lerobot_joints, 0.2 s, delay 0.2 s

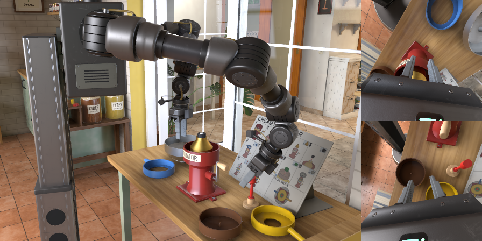R joints 82 29 -127 69 -48 38 2, 500 -261 172, -35 38 -85, 73 68 0, 42. L joints 89 8 -120 119 -63 -15 -28, 371 96 225, 0 0 -100, 71 70 0, 32. Torso joints 915. Base. Camera 28 -1229 678, 24 93 -28, 97 -25 0
{"right_j1.pos": 82.1, "right_j2.pos": 29.4, "right_j3.pos": -127.0, "right_j4.pos": 69.2, "right_j5.pos": -47.8, "right_j6.pos": 38.0, "right_j7.pos": 2.1, "right_grip.pos": 38, "left_j1.pos": 89.0, "left_j2.pos": 8.5, "left_j3.pos": -120.4, "left_j4.pos": 119.0, "left_j5.pos": -63.0, "left_j6.pos": -15.3, "left_j7.pos": -28.1, "left_grip.pos": 29, "t1.pos": 914.9, "forward.pos": 0.0, "left.pos": 0.0, "turn_left.pos": 0.0}

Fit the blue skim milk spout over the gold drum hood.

{"right_j1.pos": 80.1, "right_j2.pos": 24.9, "right_j3.pos": -127.1, "right_j4.pos": 59.4, "right_j5.pos": -54.1, "right_j6.pos": 27.5, "right_j7.pos": -16.1, "right_grip.pos": 29, "left_j1.pos": 78.3, "left_j2.pos": 14.3, "left_j3.pos": -126.3, "left_j4.pos": 120.0, "left_j5.pos": -59.8, "left_j6.pos": -28.8, "left_j7.pos": -16.1, "left_grip.pos": 29, "t1.pos": 913.7, "forward.pos": 0.0, "left.pos": 0.0, "turn_left.pos": 0.0}
